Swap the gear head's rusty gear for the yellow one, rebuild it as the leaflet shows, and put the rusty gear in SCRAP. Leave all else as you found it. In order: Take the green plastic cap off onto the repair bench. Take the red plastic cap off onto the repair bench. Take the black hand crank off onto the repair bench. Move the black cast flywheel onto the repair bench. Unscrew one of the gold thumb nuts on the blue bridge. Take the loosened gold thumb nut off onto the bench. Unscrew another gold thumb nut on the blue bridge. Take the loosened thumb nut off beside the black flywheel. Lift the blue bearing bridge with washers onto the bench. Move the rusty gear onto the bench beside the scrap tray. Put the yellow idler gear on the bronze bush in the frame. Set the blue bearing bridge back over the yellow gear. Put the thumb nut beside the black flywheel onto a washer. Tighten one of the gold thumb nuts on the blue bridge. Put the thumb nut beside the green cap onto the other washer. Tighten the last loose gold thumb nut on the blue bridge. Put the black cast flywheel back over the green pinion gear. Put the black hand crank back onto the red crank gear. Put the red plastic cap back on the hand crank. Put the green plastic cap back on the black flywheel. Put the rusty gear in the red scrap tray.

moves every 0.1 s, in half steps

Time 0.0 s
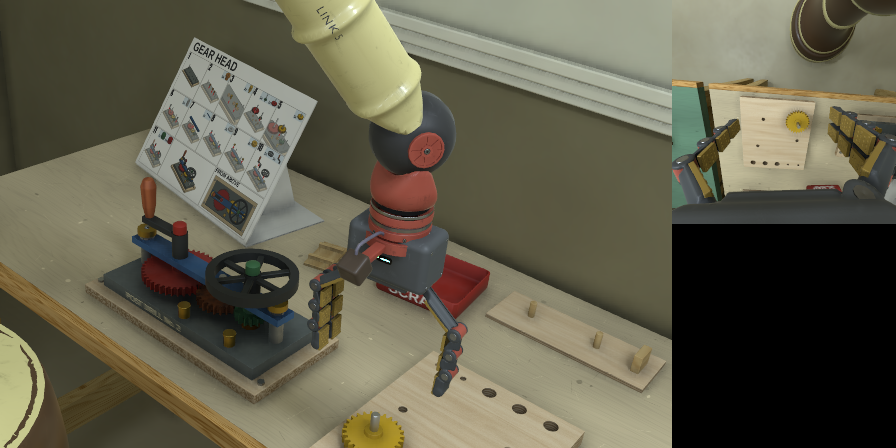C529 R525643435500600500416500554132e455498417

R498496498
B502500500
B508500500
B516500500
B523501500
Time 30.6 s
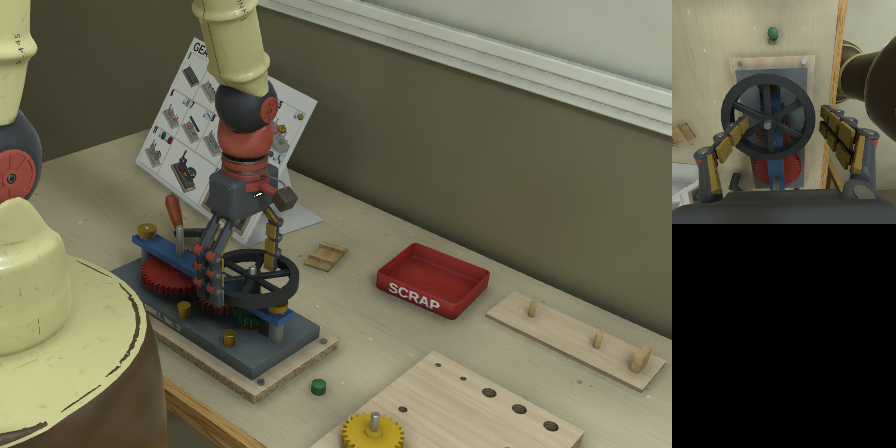C529 R480670514501600500436500423111e454505480

hold
hold
hold
hold
hold
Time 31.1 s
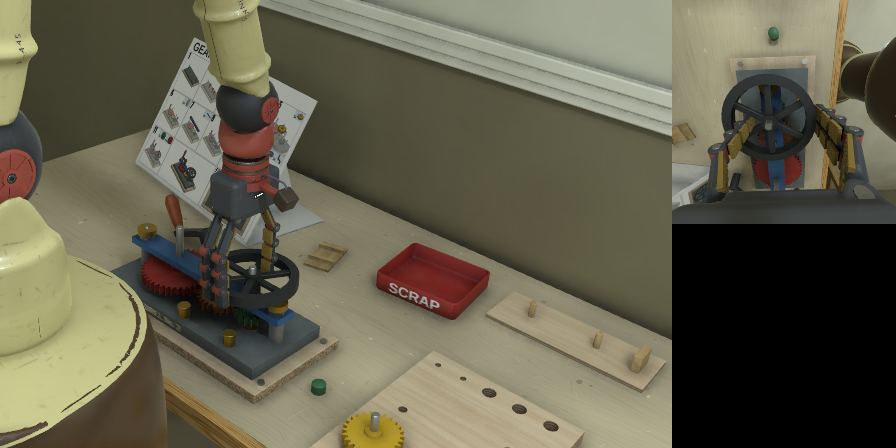C529 R480670514501600500436500423094e454506480

hold
hold
hold
R499484496
R500468498
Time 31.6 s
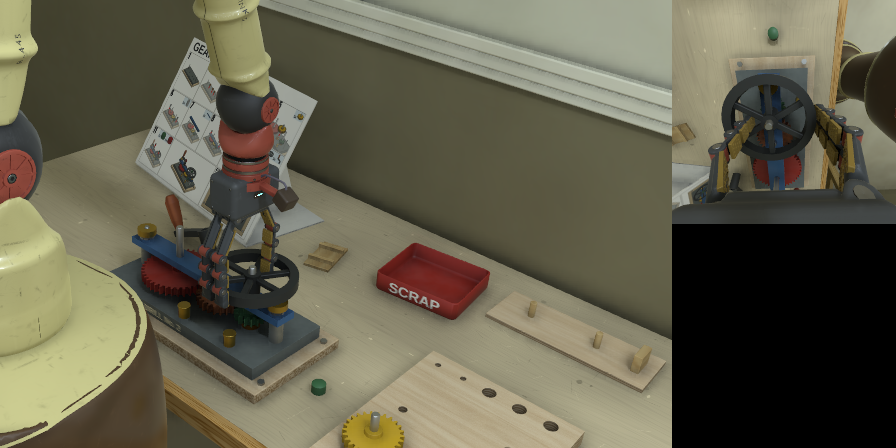C529 R480669514501600500436500423094e454505479

R500448498
R500428498
R500424498
R498430502
R486444520
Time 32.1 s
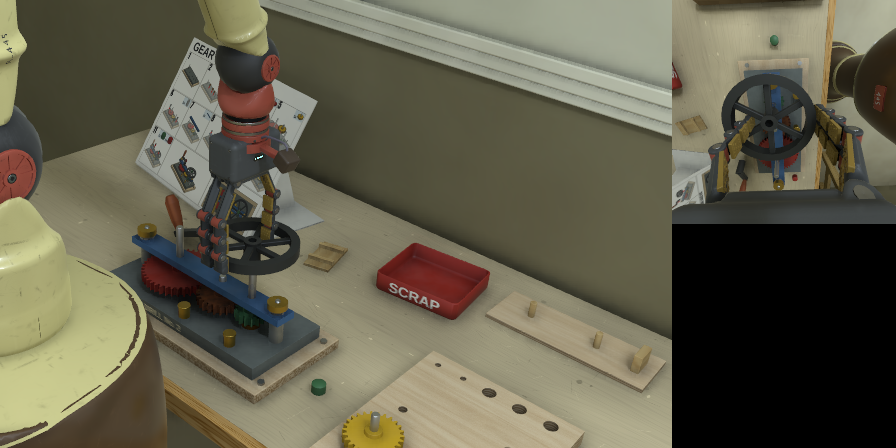C529 R480654513501600499436500423093e447496470

R470456540
R450474560
R437490574
R430498579
R429498577
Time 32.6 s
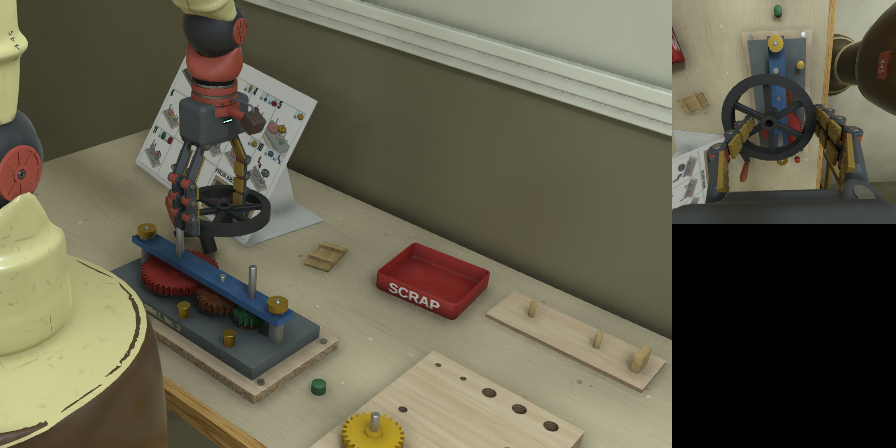C529 R466650530501600498436499423093e439496476

R429498577
R431500577
R431500577
R431500577
R432500579
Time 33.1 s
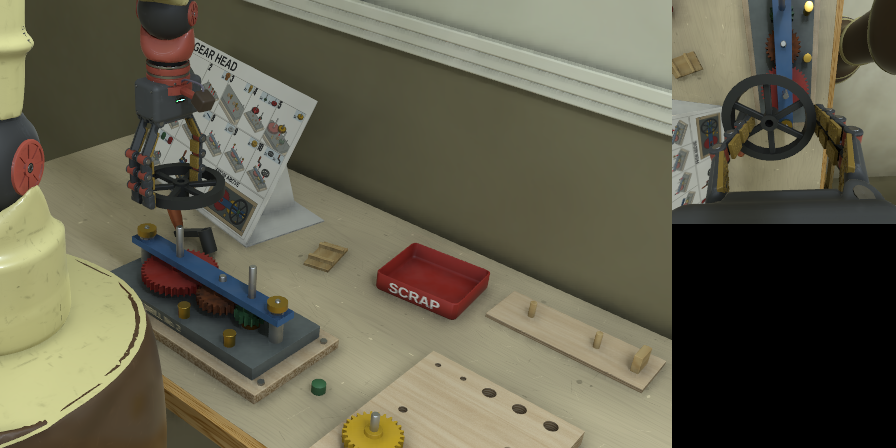C529 R448651549501600498436499423093e432501489

R432500579
R431504577
R431510577
R433516576
R435522576
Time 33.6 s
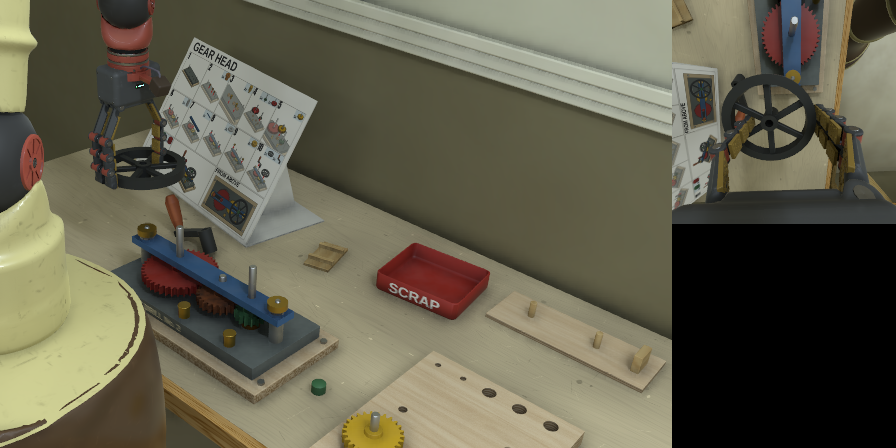C529 R427656573501600498436499423093e423510503

R436532572504502501500
R439542567
R446554561
R454566551
R466572538
